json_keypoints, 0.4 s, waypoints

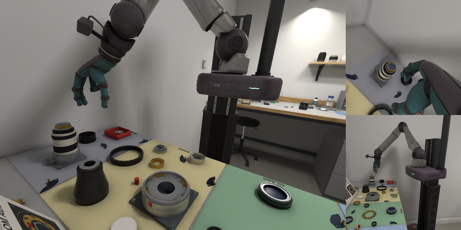R 370 -368 186, 1 3 -100, -4 -100 -3, 64, tips 15 7 125, 24 86 126, 6 86 126, -10 41 63, -21 39 57. Base. Camera 727 -28 281, -93 -26 -26, -28 96 6
{"arm": {"points": [368.8, -370.7, 306.4, 371.6, -325.9, 187.6, 368.4, -409.4, 185.4], "thumb": [14.6, 7.3, 124.6], "index": [24.0, 85.9, 125.8], "middle": [5.9, 86.0, 125.5], "ring": [-9.7, 41.3, 62.6], "little": [-21.2, 39.3, 56.9]}, "base": [0.0, 0.0, 0.000]}

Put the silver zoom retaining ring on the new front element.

{"arm": {"points": [311.9, -232.1, 306.0, 339.2, -191.6, 188.6, 292.8, -261.0, 183.7], "thumb": [14.7, 7.4, 124.6], "middle": [5.8, 86.4, 125.1], "ring": [-9.7, 40.2, 65.3], "little": [-21.2, 39.4, 58.6]}}
